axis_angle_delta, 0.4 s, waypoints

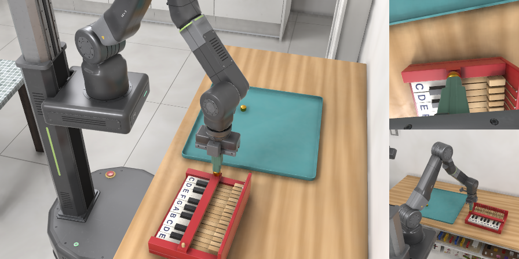R 482 -290 87, 0 0 -100, 99 -15 0, 0. Base. Camera 610 -1197 965, -16 76 -63, 98 20 -1

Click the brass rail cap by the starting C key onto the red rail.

position: -0.1 0.0 0.5; rotation: 0.46 0.88 -0.12 0.3; gripper: 0.0
base: 0.0 0.0 0.0
